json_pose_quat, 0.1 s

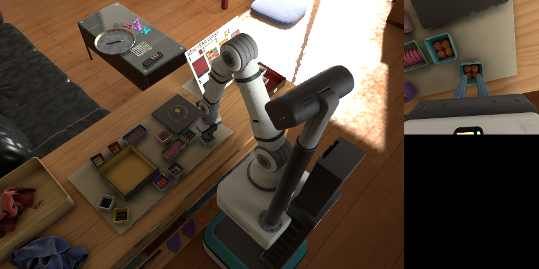R 405 -8 67, 1 0 -100, -13 -99 0, 21. Base. Camera -212 643 1308, 42 -41 -81, -70 -71 0
{"arm": {"position": [0.405, -0.008, 0.067], "rotation": [0.000, 0.998, -0.067, 0.003], "gripper": 0.021}, "base": [0.000, 0.000, 0.000]}

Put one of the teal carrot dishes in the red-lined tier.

{"arm": {"position": [0.407, -0.008, 0.061], "rotation": [0.000, 0.998, -0.066, 0.003]}}
